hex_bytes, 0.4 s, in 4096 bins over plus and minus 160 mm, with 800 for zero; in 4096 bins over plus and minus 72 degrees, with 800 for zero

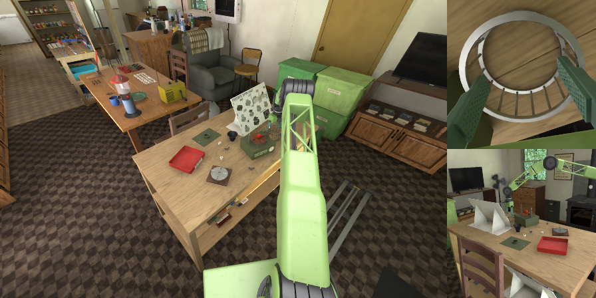R 380 829 1105, 0 100 0, 88 0 47, 84. Base. Head -8 43. Camera 892, 0 68 73, 100 0 0

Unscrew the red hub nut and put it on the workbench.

8B16135D4800802A2BA6B800800800800800
